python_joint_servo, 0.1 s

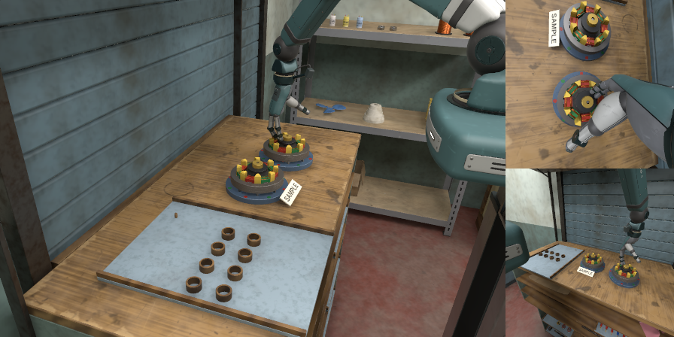R joints 34 57 83 40 -77, 493 -325 120, -43 -42 -80, 58 55 -60, 96, tips 15 -13 123, 21 105 124, 4 106 125. Torso joints 784. Base. Camera 270 846 571, 25 -85 -46, -95 -30 3
arm.servo_j([0.589, 0.992, 1.448, 0.699, -1.349])
arm.gripper.move(0.096)
arm.move_thumb(0.015, -0.013, 0.123)
arm.move_index(0.021, 0.105, 0.124)
arm.move_middle(0.004, 0.106, 0.125)
torso.move(0.784)
base.move(0.000, 0.000, 0.000)

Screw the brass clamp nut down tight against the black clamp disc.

arm.servo_j([0.580, 0.975, 1.486, 0.678, -1.828])
arm.move_index(0.021, 0.106, 0.124)
